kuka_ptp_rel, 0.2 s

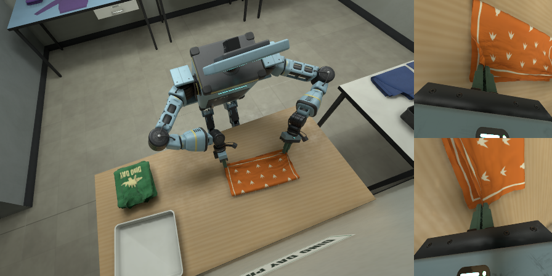R joints 118 42 -114 129 -136 71 16, 462 -153 49, 48 5 -87, 87 -11 48, 2. L joints 97 65 -90 121 -122 46 59, 498 224 46, 44 -37 -82, -18 -93 32, 3. Torso joints 394. Base. Camera 848 -309 1131, -48 9 -87, 31 95 -7

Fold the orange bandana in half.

R: PTP_REL {A1 -1.06, A2 -0.47, A3 -1.11, A4 0.52, A5 -2.74, A6 0.59, A7 1.77}
R: GRIP(0.0)
L: PTP_REL {A1 -1.38, A2 0.14, A3 -0.33, A4 0.59, A5 -3.03, A6 -0.63, A7 1.88}
L: GRIP(5.1)
